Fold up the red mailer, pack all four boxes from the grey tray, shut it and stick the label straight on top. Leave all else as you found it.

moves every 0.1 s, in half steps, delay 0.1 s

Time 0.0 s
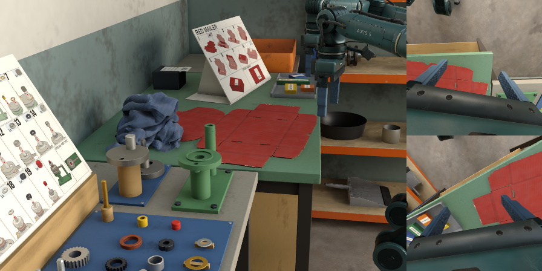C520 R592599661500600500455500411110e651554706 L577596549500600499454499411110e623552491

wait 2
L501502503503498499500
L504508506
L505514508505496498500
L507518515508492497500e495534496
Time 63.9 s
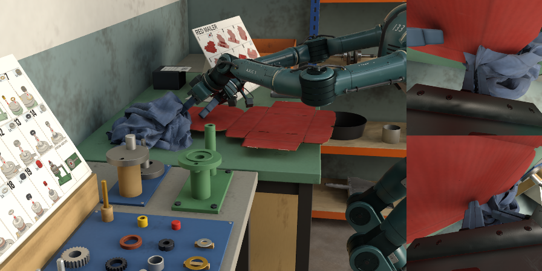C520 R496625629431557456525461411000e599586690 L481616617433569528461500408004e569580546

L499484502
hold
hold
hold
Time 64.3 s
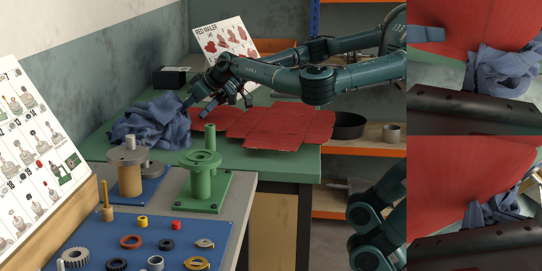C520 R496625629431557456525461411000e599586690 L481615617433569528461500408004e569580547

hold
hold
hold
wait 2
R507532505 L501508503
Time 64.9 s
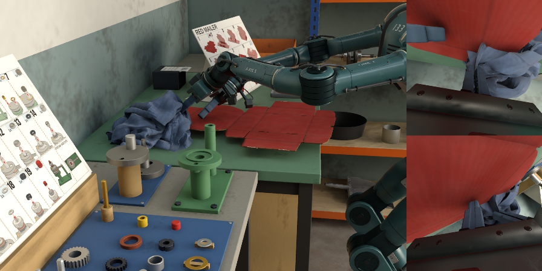C520 R496625629431557456525461411000e599586690 L481615617433569528461500408004e569580547

R509530510 L502526507
R510528512 L503536508
R508520512 L504538506
R506518507 L500540504e502510505
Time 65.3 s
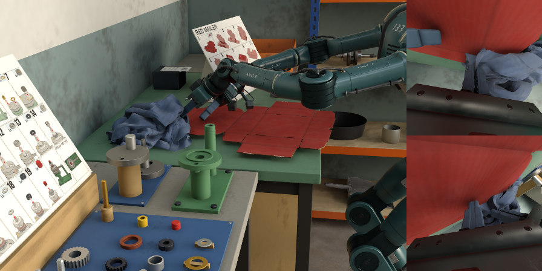C520 R497628631432558456525462411000e600586692 L481620618432568529461500408004e570582547

R503518503 L495538502498500499540
L496526499499500497540
L501516498499500497540
hold
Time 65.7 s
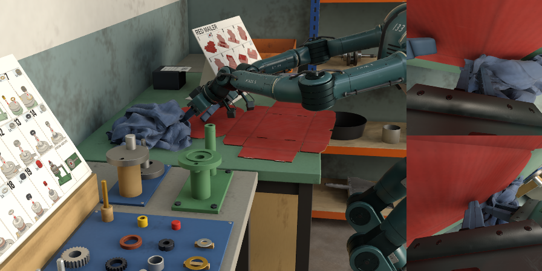C520 R498629632432558456525462411000e600587692 L481626619432568529461500408023e570584549

hold
hold
hold
hold
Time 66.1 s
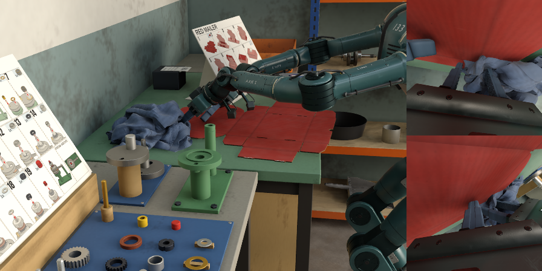C520 R498629631432558456525462411000e600587692 L481626619432568528461500408050e570584549

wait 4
L501500498
L507488492
L516476485
L520470482
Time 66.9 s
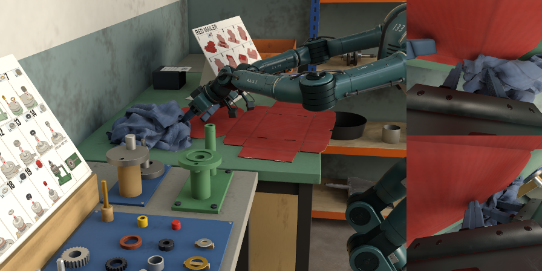C520 R498629631432558456525462411000e600587692 L482624618432568528461500408050e570584548

L520472480
L520470480
L520472482
L512484490
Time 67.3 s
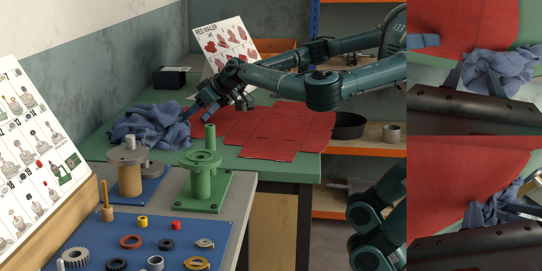C520 R498629631432558456525462411000e600587692 L487617613432568528461500408050e571582540

L503496497
hold
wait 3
L497504501
hold
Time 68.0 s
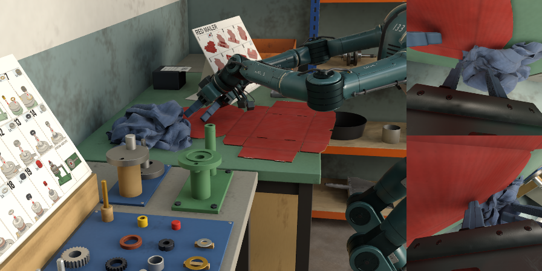C520 R498629631432558456525462411000e600587692 L488616612432568528461500408050e572581538

hold
hold
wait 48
L544486480500500500538
R507508505 L590474461e525486422
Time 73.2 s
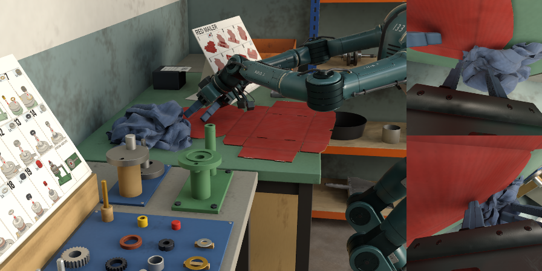C520 R498629631432558456525462411000e600587692 L489616612432568528461500408050e572581538

R533478521 L611472455497498492500
R562448539 L614480464494498483500
R582434542502502494500 L619494479486498463500
R598440529504506489500 L627508486478496445500
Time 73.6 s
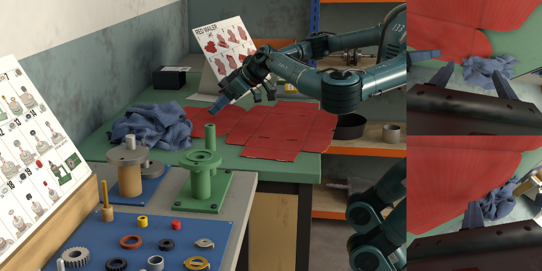C520 R507622637432559457524462411000e603584702 L512611604438574526462500407086e577578523

R610462508508510479500 L628516495474494432500e481474533
R623482491511514470500 L629522500471494429500e477482545
R634490480515516465500 L617530502474494434500e479494545
R637494477516518463500 L599544505478496445500
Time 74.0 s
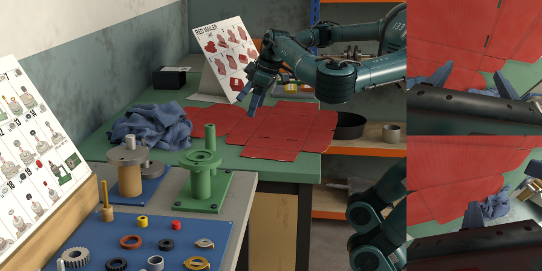C520 R535615638442575469507467406000e610575716 L542616604484599506467501406088e574573530

R637492477516518463500 L564560511487496467500
R640494476516518463500 L539578517493498485500
R639494478516518463500 L518574513498500493500
R639494478516518463500 L508556507
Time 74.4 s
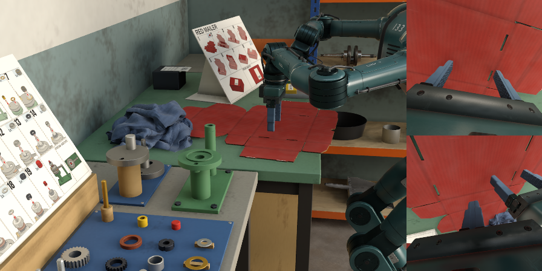C520 R560613634457589483490477403000e608570715 L552628606500600500469500405088e572578534

R639494478516516463500 L503530503
R489500502499498504500 L500502500
L500504500
hold
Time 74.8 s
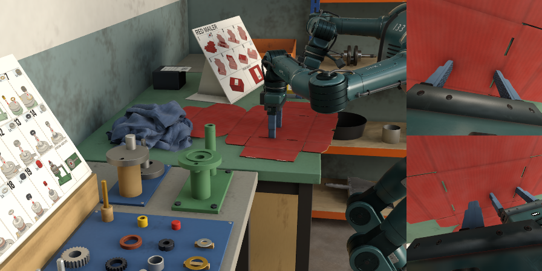C520 R570613632464593489483482403000e606566711 L552632606500600500468500405088e573581534

hold
hold
hold
hold
hold
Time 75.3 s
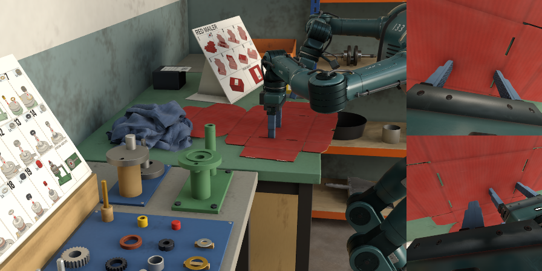C520 R570613632464593488484481403000e606567712 L552632606500600500468500405088e573581534

hold
R543500493505506487500 L500504500
R585502485509512476500 L500508500
R601502481513514473500 L500510500
R599504482513512473500 L500514500
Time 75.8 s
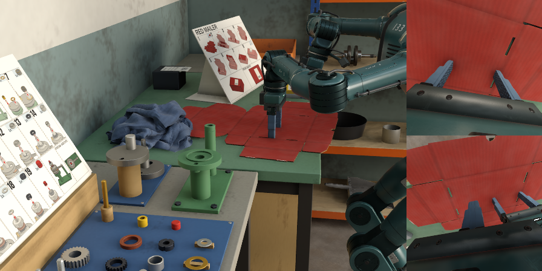C520 R581613630474596494477488403000e605566709 L552632606500600500469500405088e573581534

R588512482510510478500
R571522482507508481500
R556536481505506487500
R543546478503504493500
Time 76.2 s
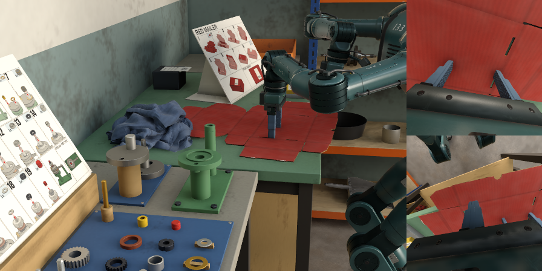C520 R601617626489599503469499405000e600567700 L552632606500600500468500405088e573581535

R532552478
R525552479
R513532488
hold
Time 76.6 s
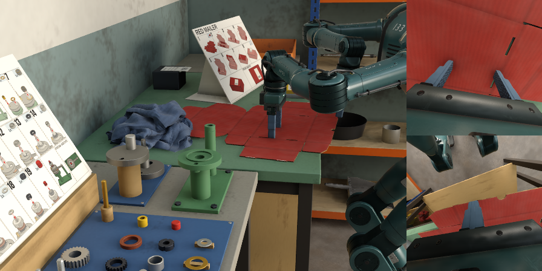C520 R606626623490599503468500405000e599572695 L552632606500600500468500405088e573581535

hold
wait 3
R496500500
hold
hold
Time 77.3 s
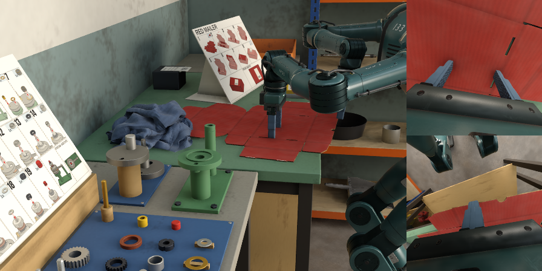C520 R606627622490599503468500405000e599573695 L552632606500600500468500405088e573581535

hold
R502518501 L500516500
R504534501502500501500
R506542502 L500518500
